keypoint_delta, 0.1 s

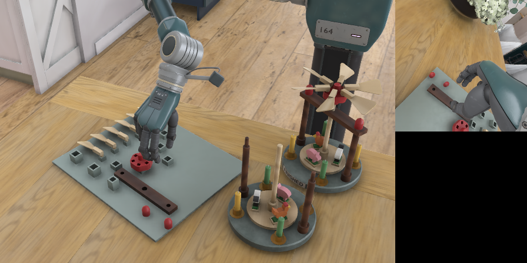R -80 714 843, 0 100 -2, -56 -2 -83, 40, tips 15 20 124, 24 74 125, 6 74 125, -10 40 66, -22 39 60. Base. Camera 869, 0 62 79, 100 0 0

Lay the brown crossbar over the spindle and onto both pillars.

R470541510503500499496501504t500500500i500500500m500500500r500500499l500500500 B500500500
